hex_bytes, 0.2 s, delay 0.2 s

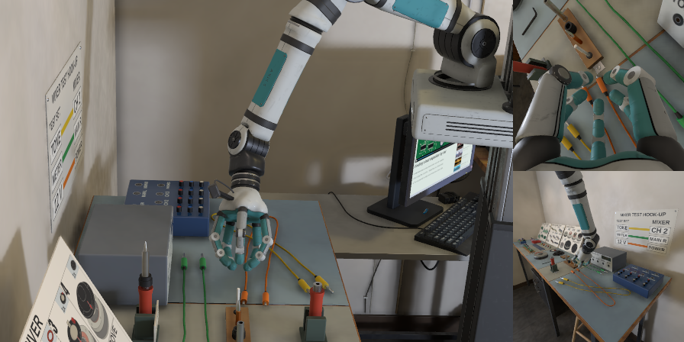R 4 778 1494, -3 74 -67, 4 67 74, 36, tips 0 -26 146, 24 -8 146, 15 21 146, -15 21 146, -25 -8 146. Camera 853, 2 36 93, 100 -5 0

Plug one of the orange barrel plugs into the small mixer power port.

7CA8428847E18027FEC5F800800800800800800800800800800800800800800800
